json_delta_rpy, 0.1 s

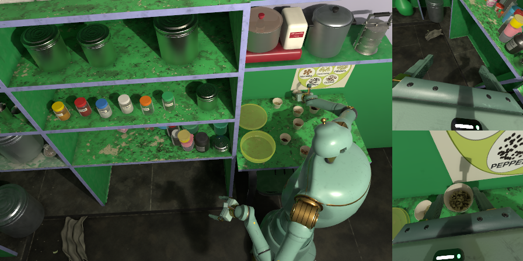R 316 -779 125, 53 -64 -56, -78 -63 -2, 69. L 435 273 173, 82 0 -57, 0 -100 0, 110. Base. Camera 146 817 1800, 32 -48 -82, -87 -49 -6

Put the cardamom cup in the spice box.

{"right": {"position": {"x": 4.1, "y": 20.7, "z": 7.6}, "rotation": {"roll": 0.0, "pitch": 0.0, "yaw": 2.0}, "grip": 0.57}}
